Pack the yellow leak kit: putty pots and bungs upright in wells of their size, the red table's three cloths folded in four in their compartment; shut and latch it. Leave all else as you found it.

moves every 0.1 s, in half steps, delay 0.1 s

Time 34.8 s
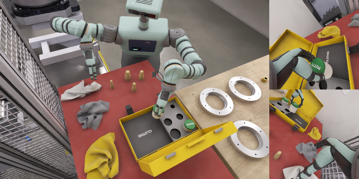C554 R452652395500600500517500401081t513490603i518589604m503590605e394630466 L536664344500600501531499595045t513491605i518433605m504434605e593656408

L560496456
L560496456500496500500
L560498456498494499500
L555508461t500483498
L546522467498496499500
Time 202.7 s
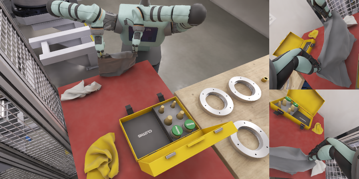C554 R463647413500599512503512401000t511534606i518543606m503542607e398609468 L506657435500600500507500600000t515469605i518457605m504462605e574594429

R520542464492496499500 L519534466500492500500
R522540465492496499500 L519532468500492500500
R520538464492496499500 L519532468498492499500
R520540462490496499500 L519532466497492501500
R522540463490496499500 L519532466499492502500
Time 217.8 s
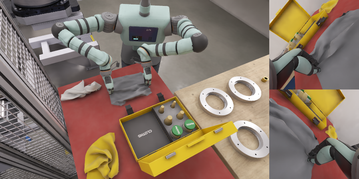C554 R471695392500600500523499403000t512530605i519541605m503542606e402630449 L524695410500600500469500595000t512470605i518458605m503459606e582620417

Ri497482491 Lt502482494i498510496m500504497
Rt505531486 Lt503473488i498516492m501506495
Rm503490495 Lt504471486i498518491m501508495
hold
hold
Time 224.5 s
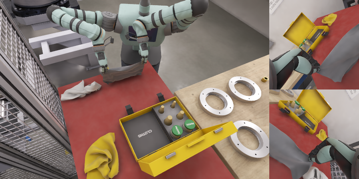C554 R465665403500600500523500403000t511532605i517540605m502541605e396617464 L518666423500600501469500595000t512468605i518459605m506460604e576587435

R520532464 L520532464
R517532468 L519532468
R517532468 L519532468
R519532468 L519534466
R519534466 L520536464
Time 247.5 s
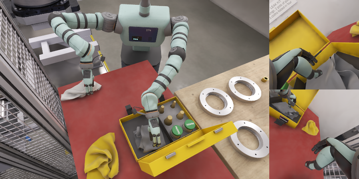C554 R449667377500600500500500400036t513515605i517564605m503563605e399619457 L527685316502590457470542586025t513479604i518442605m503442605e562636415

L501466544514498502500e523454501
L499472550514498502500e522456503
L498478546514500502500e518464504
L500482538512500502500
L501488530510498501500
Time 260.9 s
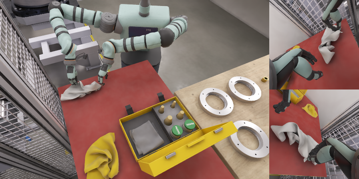C554 R417687402500600500502500400000t514531605i518543605m507542606e388622491 L458683404501600500540499592032t513483604i518438605m503438605e541621426

R497492495500484500500 L479506502e483534501
R499492497500488500500 L485504501499502502500e487530500
R501494498500492500500 L491502501e489522501
R502496501500496500500 L497500501e494514500
hold
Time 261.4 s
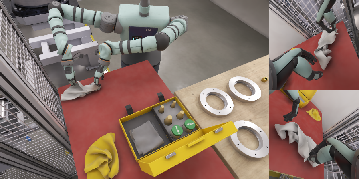C554 R416686401500600500512500401000t514531605i518543605m507542606e388622491 L454685404500600500541500591032t513483604i518438605m503438605e538627426

hold
hold
hold
hold
hold
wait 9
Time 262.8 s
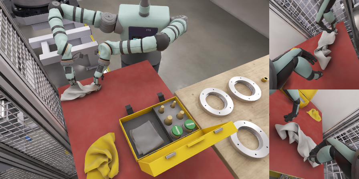C554 R416686401500600500512500401000t514531605i518543605m507542606e388622491 L454685404500600500542500591032t513483604i518438605m503438605e538627426

hold
hold
hold
hold
hold
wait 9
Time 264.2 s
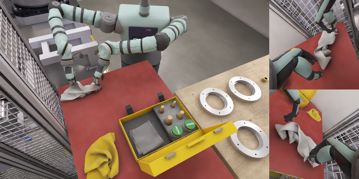C554 R416686401500600500512500401000t514531605i518543605m507542606e388622491 L453685404500600500542500591032t513483604i518438605m503438605e538627426

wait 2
Le497518497
Le502532492
Le502536492
L500502500
L494504500
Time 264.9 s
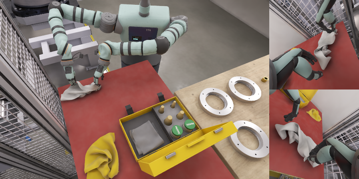C554 R416686401500600500512500401000t514531605i518543605m507542606e388622491 L453685404500600500542500591032t513483604i518438605m503438605e538632425

L489504501
L487508500
L487514500
L492518499e487528506
L497522501e495532503
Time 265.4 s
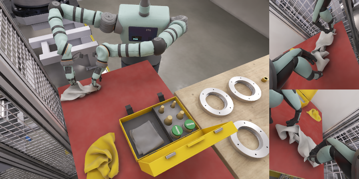C554 R416686401500600500512500401000t514531605i518543605m507542606e388622491 L450689404500600500542500591032t513483604i518438605m503438605e535636427

L501524503
L503522503
L503516503
L504510501
L502506501
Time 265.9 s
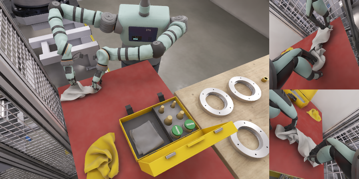C554 R416686401500600500512500401000t514531605i518543605m507542606e388622491 L450695404500600500542500591032t513483604i518438605m503438605e535641427

hold
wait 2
Lt500497500i500501500m500502500
L503502503t500494500i500504500m500505500
hold
Lt500495500m500505500
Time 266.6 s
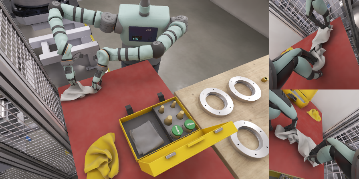C554 R416686401500600500512500401000t514531605i518543605m507542606e388622491 L449695403499600500542501591027t513480604i518440605m503441605e534641427

Lt500496500i500503500m500505500
Lt500496500i500503501m500505500
Lt500496500i500503501m500505500
Lt500496500i500504500m500505500
Lt500496500i500506500m500505500
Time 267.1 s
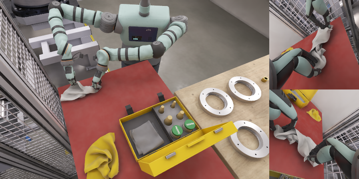C554 R416686401500600500512500401000t514531605i518543605m507542606e388622491 L449695403499600499542501591016t513474605i518443606m503448605e534641427

Lt500496500i500506500m500505500
Lt500495500i500505500m500505500
Lt500495500i500506500m500506500
Lt500495500i500506500m500506500
Lt500495500i500506500m500506500
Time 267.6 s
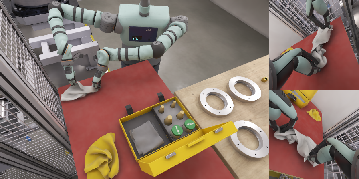C554 R416686401500600500512500401000t514531605i518543605m507542606e388622491 L449695403499600500542501591004t513469605i518450606m503455606e534641427

Lt500494499i500502499m500506499
Lt500493499
Lt500492498i499506498m500503498
Lt502483493i499512496m501506496
Lt503474488i498518493m501510494
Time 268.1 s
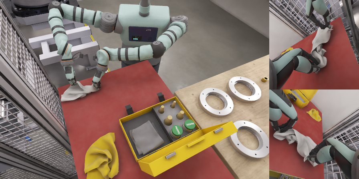C554 R416686401500600500512500401000t514531605i518543605m507542606e388622491 L449695404500600500542500591000t512467606i518453605m503458606e534641427

Lt504471485i498519491m501512493
hold
Li495516492m500511494
hold
hold
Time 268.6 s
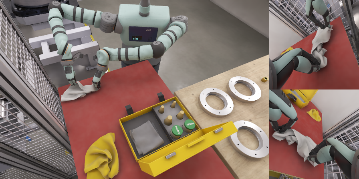C554 R416686401500600500512500401000t514531605i518543605m507542606e388622491 L449695404500600500542500591000t513466605i519456605m503459606e534641427

hold
R502492501 L506494502i497517492
R504488501 L508486501e500480500
R504482499 L511474499e504466499
R506476500 L515462500e505466497
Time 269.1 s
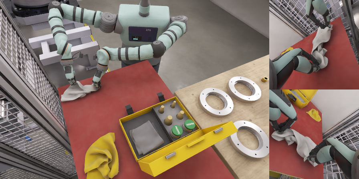C554 R416685401500600500512500401000t514531605i518543605m507542606e388622491 L450693403500600500542500591000t513466605i519456605m502461605e535637426

R509472499 L518456502
R509470497 L521454500500496500500
R513468492 L523454499500492500500
R516466488 L528458498500490500500
R518466489 L530460499500488500500
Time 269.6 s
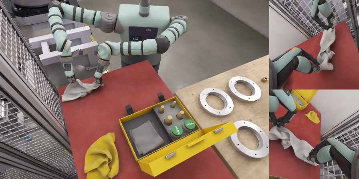C554 R418678399500600500512500401000t514531605i518543605m507542606e388621490 L455682403499600500538500592000t513466605i519456605m502462605e540628424

R521466488 L530460499501488498500
R521466488 L530458499501488498500
R520468490 L529460501500488500500i497518491
R518470491 L527464500500488500500
R513474492 L523470499500490500500
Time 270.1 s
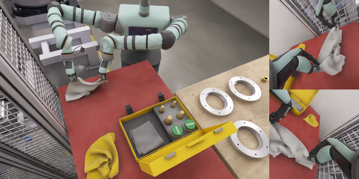C554 R423669395500600500512500401000t514531605i518543605m507542606e389621486 L463672402500600500527500596000t513465605i519456605m502462605e545620424

R511480493 L516476501500492500500
R509486497 L512482502
R506492500 L508490501501498498500
hold
hold
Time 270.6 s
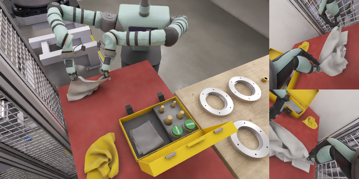C554 R425666394500600500512500401000t514531605i518543605m507542606e389620484 L466668402500600500522500597000t513465605i519456605m502462605e547617424

hold
hold
hold
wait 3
R506486502 L507488504500498500500
R511476504 L515476507
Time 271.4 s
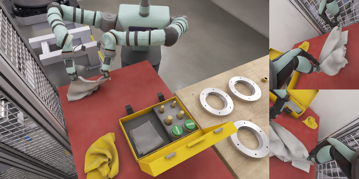C554 R425666394500600500512500401000t514531605i518543605m507542606e389620484 L466668402500600500522500597000t513465605i519456605m502462605e547617424

R519466506500502500500 L520464511499496502500
R523458505500504500500 L525456512
R527450507 L532448512500496500500
R529446507500504500500 L534444513501494498500
R529444507 L534442513501494498500
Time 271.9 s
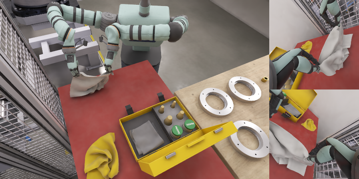C554 R430656395500600500510500400000t514531605i518543605m507542606e390618482 L472657404500600500519500598000t513465605i519456605m502462605e553608426

R529444507500504500500 L533442515500494500500
R531446508 L534444517500494500500
R533448508500502500500 L536446518500494500500
R538450512 L539450521501494498500
R541456515 L545454525501494498500
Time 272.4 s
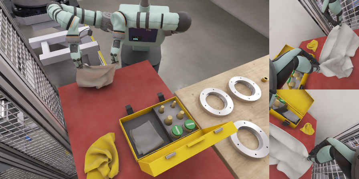C554 R438642397501600500507500400000t514531605i518543605m507542606e392615477 L481642408500600500513500599000t513465605i519456605m502462605e561597430

R546462519 L547462530502494501500
R549468524500498500500 L550468533
R553472525500496500500 L552472533501496498500
R553474525500496500500 L552474535501494498500
R553474525502496501500 L551474537t503472486e541480515
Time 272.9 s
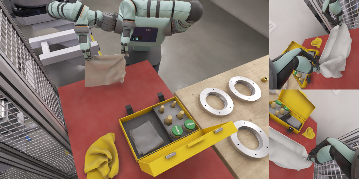C554 R451633402500600499509499400000t514531605i518543605m507542606e395612472 L494634416500600500509500600000t513465605i519456605m502462605e573588435

R551476525500496500500 L552476535501496498500
R546478521500496500500e516480484 L545478531501496498500
R538480518 L536482526
R529484515500498500500 L527486521500498500500
R520490511 L520490515
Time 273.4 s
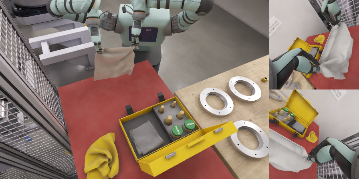C554 R462628407500600500511500401000t514531605i518543605m507542606e399607467 L505628424500600500506500600000t513465605i519456606m502462605e582583440

R511494506 L512492508503498499500
R505496504
hold
hold
R503496503500498500500
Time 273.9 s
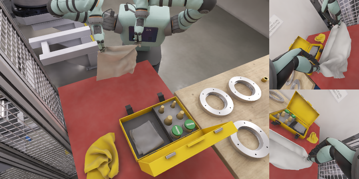C554 R464627408500600500512500401000t514531605i518543605m507542606e400607467 L507628425500600501505499600000t513465605i519456606m502462605e583582441

hold
hold
hold
R501498503
hold
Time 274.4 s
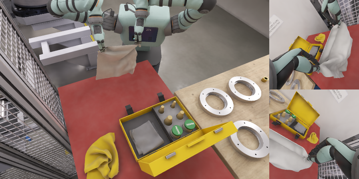C554 R464627408500600500513500401000t514531605i518543605m507542606e400607467 L507628425500600501505499600000t513465605i519456606m502462605e583582441

hold
hold
hold
hold
hold
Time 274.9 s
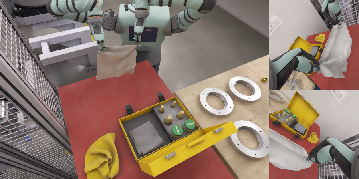C554 R464627408500600500513500401000t514531605i518543605m507542606e400607467 L507628425500600501505499600000t513465605i519456606m502462605e583582441

hold
hold
hold
hold
hold
hold
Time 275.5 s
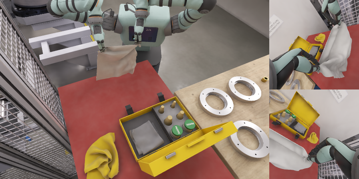C554 R464627408500600500513500401000t514531605i518543605m507542606e400607467 L507628425500600501505499600000t513465605i519456606m502462605e583582441

R503498503 L503498503500506500500
R505498504 L504498506499512502500
R505500504 L506498506497518501500
R507502504 L506500506500522500500
R506502506500498500500 L506500508500526500500
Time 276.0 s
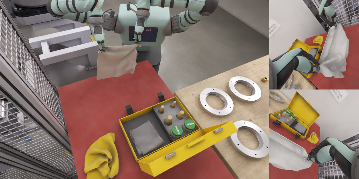C554 R465628409500600500513500401000t514531605i518543605m507542606e400607467 L508628426500600500518500598000t513465605i519456606m502462605e586585438

R506502506 L508500509500530500500
R508504509500498500500 L508500509500532500500
R508504509 L508500509500532500500m502508496e522540471
R508502507500498500500 L508498509500530500500
R506502506 L508500507500530500500
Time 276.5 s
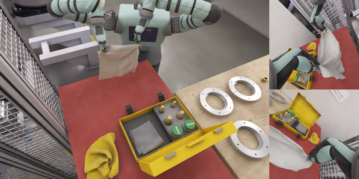C554 R466630410500600500515500401000t514531605i518543605m507542606e399608467 L509629428500600500546500589000t513463604i519456605m503461605e592594432

R506504506500498500500 L506500508500532500500m501509495
R506504508 L506502508502532501500
R506504508500498500500 L506502508502530501500
R506504506500498500500 L508500509500530500500
R506504506500498500500 L506502508500532500500
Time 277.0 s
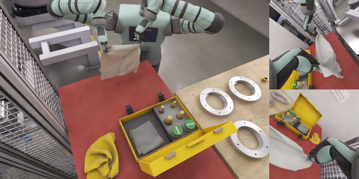C554 R468632411500600500516500401000t514531605i518543605m507542606e399608467 L511629429500600500570500572000t513463604i519456605m504462605e597603427

R506504506500498500500 L506502508500532500500
R506504506 L506500508500530500500e506540481
R508502509500498500500 L508500509500530500500e502544480
R508502509 L507502511500532500500e505538485
R506504506500498500500 L506500508500530500500e504534487
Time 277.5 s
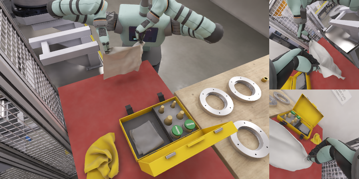C554 R469634413501600500518500402000t514531605i518543605m507542606e399609467 L512630431500600500588500548000t513463604i519456605m504462605e599613423

R504502506 L506498506500526500500
R504500506500498500500 L504500508500522500500
R504500506 L504500508501516498500
R504500506 L503498505501512498500
hold
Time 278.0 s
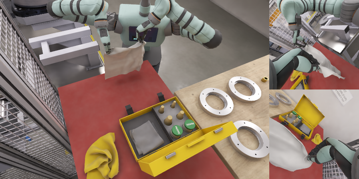C554 R470635414501600500519500402000t514531605i518543605m507542606e399609467 L513631432500600500595500530000t513463604i519456605m504462605e599618421

hold
L503498503
hold
hold
hold
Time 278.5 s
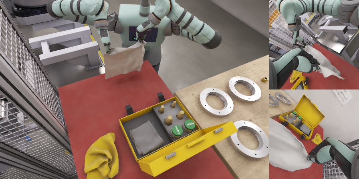C554 R470635414501600500519500402000t514531605i518543605m507542606e399609467 L513631433500600500595500530000t513463604i519456605m504462605e599618421

hold
hold
hold
hold
R501506498 L504506499
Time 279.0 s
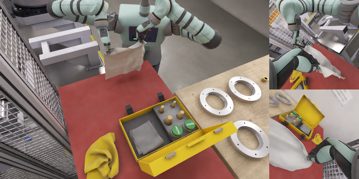C554 R470635414501600500519500402000t514531605i518543605m507542606e399609467 L513631432500600500595500530000t513463604i519456605m504462605e599618421

R502514494 L506516496
R504524489 L509526492
R505530483 L511532487
R512532475 L516532478
R517528468 L520528469
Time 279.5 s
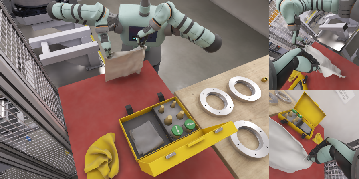C554 R471642409501600500519500402000t514531605i518543605m507542606e399611463 L515638429500600500595500530000t513463604i519456605m504462605e603625420

R518524462 L522524463
R519524460 L524524459e517544499
R521524461 L523526461
R520526462 L520526462
R518528464 L518526464
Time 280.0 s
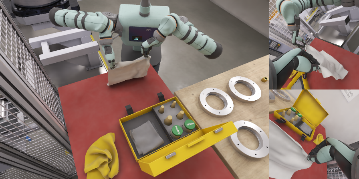C554 R476650398500600501519500402000t514531605i518543605m507542606e404614453 L521646417500600500595500530000t513463604i519456605m504462605e608636420

R518528464 L520528464
R520528464 L520530464
R520528464 L520530464
R518528464 L518528464
R518530464 L518528464
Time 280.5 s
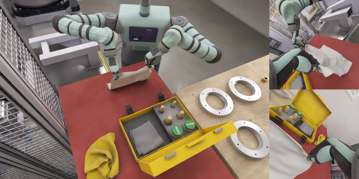C554 R481658387500600501519500402000t514531605i518543605m507542606e410618444 L526655407500600500595500530000t513463604i519456605m504462605e612645422

R518530464 L520528464e505540504
R518528464 L520528464
R520528464 L518530464
R519528466 L518528464
R516524469 L516524469
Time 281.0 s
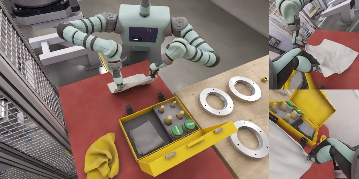C554 R486667376500600501519500402000t514531605i518543605m507542606e416623437 L531664396500600500595500530000t513463604i519456605m504462605e614654423

R512518476 L512520476
R508514482 L509514484
R506508487 L507508490
R503502497 L504502495
hold
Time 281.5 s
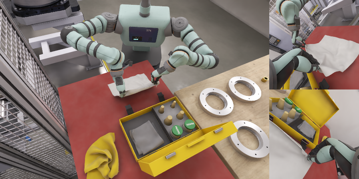C554 R489671371501600500519500402000t514531605i518543605m507542606e420626433 L533668391500600500595500530000t513463604i519456605m504462605e614657424

hold
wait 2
L499496502
R499496502 L497496501
hold
hold
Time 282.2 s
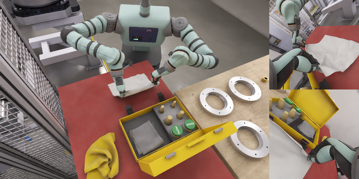C554 R488671371501600500519500402000t514531605i518543605m507542606e419626433 L533668391500600500595500530000t513463604i519457605m504462605e614657424

hold
hold
R499498502
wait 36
R497498510 L497500510
R493500517 L493504517500496500500
R488504524 L488506524500492500500
R484506531 L485508529499490502500
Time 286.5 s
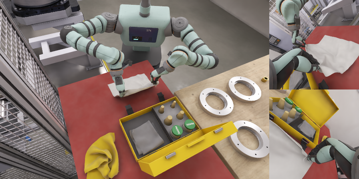C554 R487672373501600500519500402000t514531605i518543605m507542606e417626435 L532669393500600500595500532000t513463604i519457605m504462605e614657424

R482508536 L483512534499488502500
R480510538 L482514538500488500500
R480512538 L481514540500488500500
R482512536 L482516538500488500500e492512499
R482514536 L482518536502486501500
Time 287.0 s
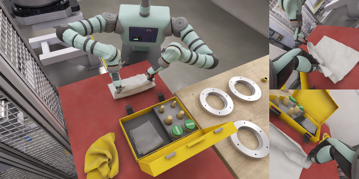C554 R482675383501600500519499402000t514531605i518543605m507542606e410626441 L527673402500600499590500543000t513463604i519456605m504462605e614659424

R482516536 L482520536502486501500
R485518535 L482520536500486500500
R485518535 L483520534500486500500
R483518534 L485520535500488500500
R483518534 L484520537500488500500
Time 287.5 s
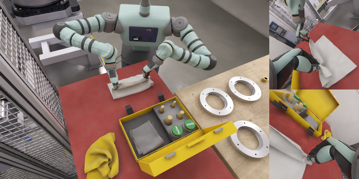C554 R477681392501600500519499402000t514531605i518543605m507542606e404628447 L522679411500600500584500554000t513463604i519456605m504462605e611660423

R485518535 L485522535500486500500
R486520531 L485526533500488500500
R486524529 L486528531500488500500
R487524527 L486528529500488500500
R490522524 L490524526500490500500
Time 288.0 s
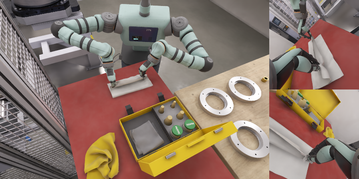C554 R473687400501600500519500402000t514531605i518543605m507542606e400630452 L517687420500600500577500564000t513463604i519456605m504462605e606662421

R491518520 L491520520500492500500e484522499
R495512517 L495516517
R496506511 L496510513500496500500
R498502506
hold
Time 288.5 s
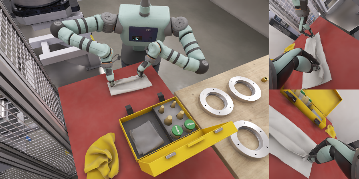C554 R471692404501600500519500402000t514531605i518543605m507542606e398631454 L515692424500600500573500569000t513463604i519456605m504462605e602666421

hold
hold
L501498503
hold
L503500503
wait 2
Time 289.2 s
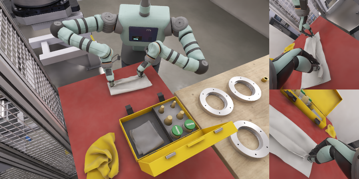C554 R471692404501600500519500402000t514531605i518543605m507542606e398631454 L516692424500600500573500569000t513463604i519456605m504462605e603666421

R501498503499500502500
hold
Lm500507495
R501496503t501520491i499492496m497496497 Lt501485493i498509496m500500498
Rt500500498i500509501m497510500 L501496503t500506499i499493499m499490499
Rt499485499i501518500m498519500 Lt499521500i499482500m499474502
